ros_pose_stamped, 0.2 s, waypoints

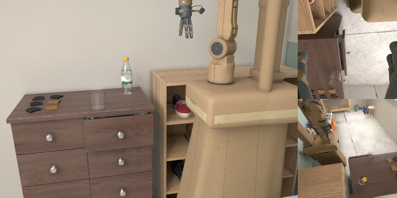R 169 -164 1213, 0 0 -100, 0 100 0, 106, tips 0 -63 122, 10 62 123, -10 62 123. Camera 590 1102 1324, -19 -94 -30, -98 20 -2
pose: {position: {x: 0.1691, y: -0.1640, z: 1.2130}, orientation: {x: -0.001, y: 1.000, z: -0.001, w: 0.001}}
gripper: {position: 0.1059}
thumb: {thumb_x: 0.0000, thumb_y: -0.0634, thumb_z: 0.1223}
index: {index_x: 0.0097, index_y: 0.0624, index_z: 0.1233}
middle: {middle_x: -0.0097, middle_y: 0.0624, middle_z: 0.1233}

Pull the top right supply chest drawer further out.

pose: {position: {x: 0.1697, y: -0.1637, z: 1.1882}, orientation: {x: -0.001, y: 1.000, z: -0.001, w: 0.000}}
